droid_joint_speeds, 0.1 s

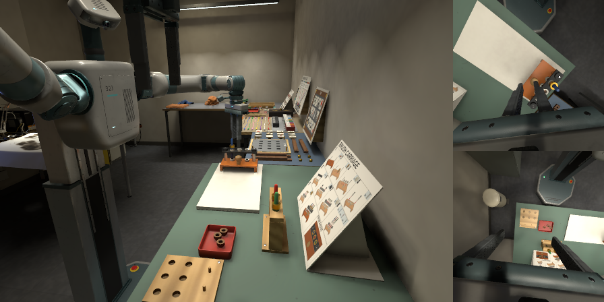R joints 135 58 -101 110 -58 108 -126, 464 -346 512, 0 0 -100, 0 100 0, 128. L joints 85 68 -85 121 89 -92 101, 491 373 213, 0 0 -100, -74 68 1, 29. Torso joints 761. Base. Camera 698 -831 528, -20 93 -30, 98 20 -3

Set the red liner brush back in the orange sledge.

[0.00, 0.00, 0.00, 0.00, 0.00, 0.00, 0.00, 0.00, -0.01, -0.57, 0.02, -0.20, -0.03, -0.05, 0.37, 0.78, 0.000, 0.000, 0.000, 0.00]
